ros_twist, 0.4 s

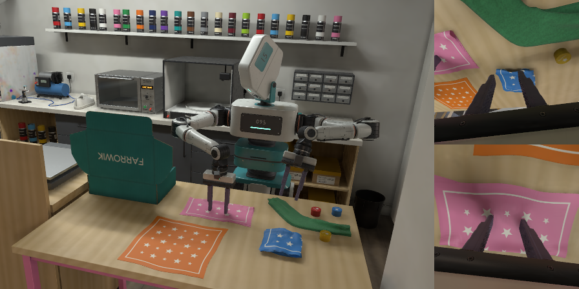R 521 -103 14, 0 0 -100, -2 -100 0, 58. L 529 185 132, 45 -16 -88, 11 99 -12, 50. Base. Camera 1812 224 747, -92 -24 -32, -27 96 4

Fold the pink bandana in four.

right_twist: {linear: {x: 0.001, y: 0.000, z: -0.011}, angular: {x: -0.02, y: 0.00, z: 0.00}}
right_gripper: {position: 0.050}
left_twist: {linear: {x: 0.000, y: 0.000, z: 0.000}, angular: {x: 0.00, y: 0.00, z: 0.00}}
left_gripper: {position: 0.050}
cmd_vel: {linear: {x: 0.000, y: 0.000}, angular: {z: 0.000}}
